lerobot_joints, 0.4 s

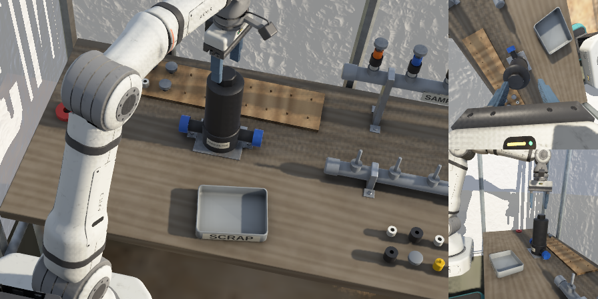R joints 21 13 88 -1 80 89, 522 -183 268, -1 -1 -100, -94 34 1, 62. Torso joints 371. Camera -530 -320 1354, 61 7 -79, 19 -98 6
{"j1.pos": 21.3, "j2.pos": 13.1, "j3.pos": 87.6, "j4.pos": -0.8, "j5.pos": 79.7, "j6.pos": 88.9, "grip.pos": 56, "t1.pos": 371.4}

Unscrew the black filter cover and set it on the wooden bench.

{"j1.pos": 21.3, "j2.pos": 13.4, "j3.pos": 87.3, "j4.pos": -0.4, "j5.pos": 79.5, "j6.pos": 91.1, "grip.pos": 56, "t1.pos": 371.4}
